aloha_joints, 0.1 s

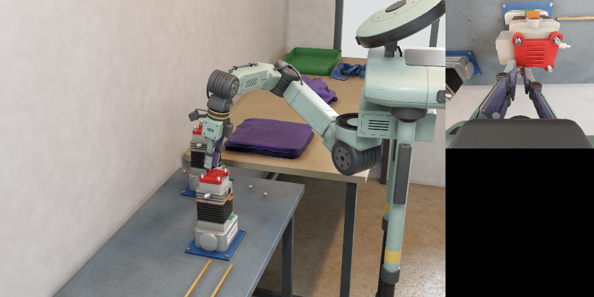R joints 43 114 -67 113 109 -99 -97, 641 131 261, 21 -2 -98, 13 99 0, 12. Torso joints 603. Base. Camera 188 1638 992, 24 -88 -40, -97 -25 -3
[0.757, 1.988, -1.166, 1.967, 1.909, -1.721, -1.701, 0.10, 0.603, 0.000, 0.000, 0.000]

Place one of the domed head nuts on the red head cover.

[0.701, 2.039, -1.227, 1.916, 1.931, -1.768, -1.253, 0.00, 0.603, 0.000, 0.000, 0.000]
